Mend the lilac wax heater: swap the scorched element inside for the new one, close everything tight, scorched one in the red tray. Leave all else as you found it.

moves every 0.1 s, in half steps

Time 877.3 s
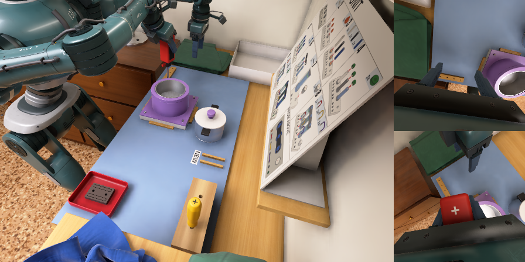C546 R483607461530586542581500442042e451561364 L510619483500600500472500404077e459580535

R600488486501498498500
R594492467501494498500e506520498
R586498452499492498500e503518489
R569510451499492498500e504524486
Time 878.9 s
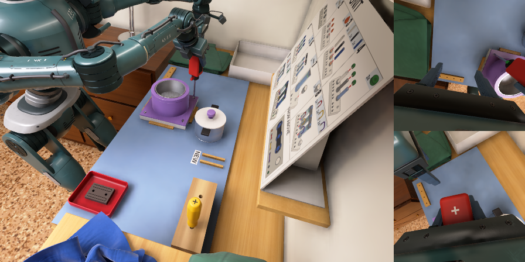C546 R510613450528585544585500447042e454572364 L510619483500600500472500404077e459580535

hold
hold
hold
hold
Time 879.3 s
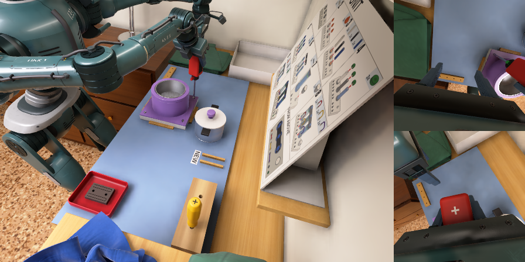C546 R510614450528585544585500447042e454572364 L510619483500600500472500404077e459580536

hold
hold
hold
hold
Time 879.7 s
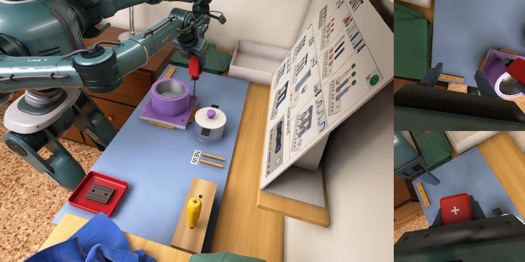C546 R510614450528585544585500447042e454572364 L510619483500600500472500404077e459580536

hold
hold
hold
hold
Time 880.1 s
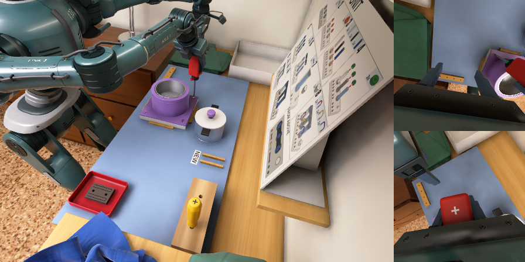C546 R510614450528585544585500447042e454572364 L510619483500600500472500404077e459580536

hold
hold
hold
R502516501
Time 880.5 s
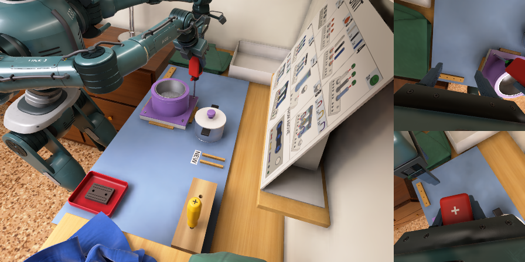C546 R510614450528585544585500447042e454572364 L510619483500600500472500404077e459580536

hold
hold
R502516501
hold
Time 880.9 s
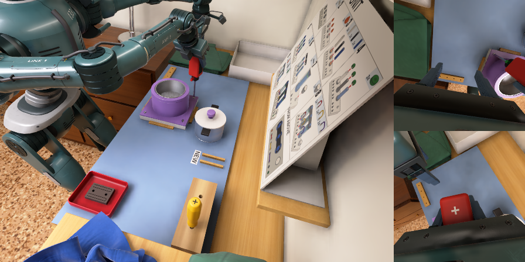C546 R510614450527585544585500447042e454572364 L510619483500600500472500404077e459580535

R502516501
hold
R502516501
hold
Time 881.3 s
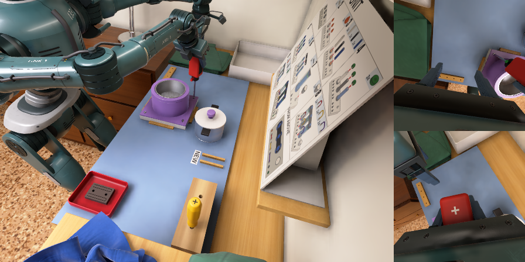C546 R510614450527585545585500448042e454572364 L510619483500600500472500404077e459580535

R502516501
hold
hold
hold
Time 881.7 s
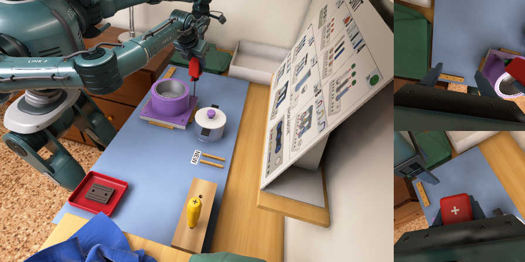C546 R510615450527585545585500448042e454573364 L510619483500600500472500404077e459580536

hold
hold
hold
hold
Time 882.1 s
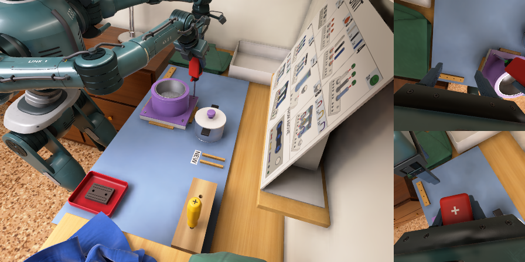C546 R510615450527585545586500449042e454573364 L510619483500600500472500404077e459580536

hold
hold
hold
R502506499
R501498498500502500500
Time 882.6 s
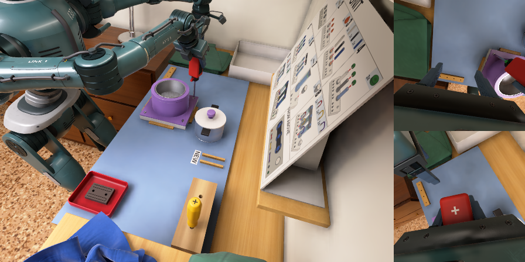C546 R510615450527585545586500449042e454573364 L510619483500600500472500404077e459580535

R499494498500496500500
R499488498500490500500
R499472498500490500500
R498460494
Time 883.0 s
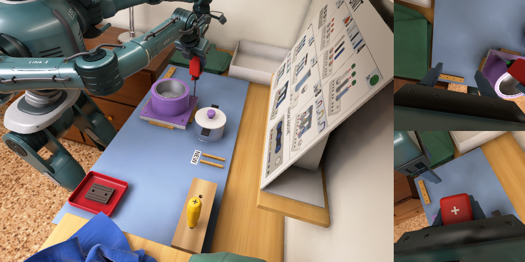C546 R510612450524585547588500453042e454573364 L510619483500600500472500404077e459580535

R501468475499512498500
R507482450500528500500e491472455
R507488438500534500500
R505488438500536500500
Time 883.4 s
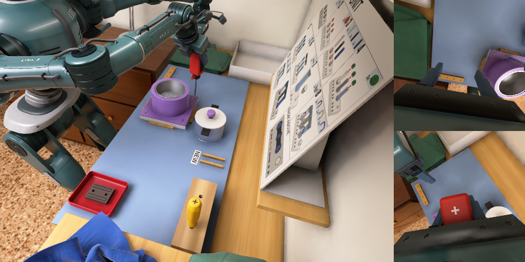C546 R511608443530585543582500442042e452567356 L510619483500600500472500404077e459580535

R499490440500536500500
R495492439500536500500
R488494435500536500500
R478494431501538502500e477472448
